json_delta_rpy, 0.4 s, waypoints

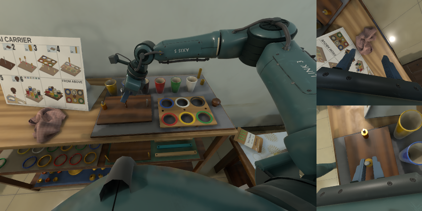R 497 28 883, 9 50 -86, 98 -17 0, 18. L 444 367 1036, 12 -6 -99, -48 87 -11, 70. Base. Head -14 46. Camera 108 -20 1212, 67 -17 -72, -25 -97 0

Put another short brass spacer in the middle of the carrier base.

{"right": {"position": {"x": -0.2, "y": -0.6, "z": -38.9}, "rotation": {"roll": 0.0, "pitch": -0.1, "yaw": 0.0}, "grip": 0.00}, "left": {"position": {"x": 0.1, "y": 0.0, "z": -0.4}}, "head": {"pan": 0.1, "tilt": 0.0}}
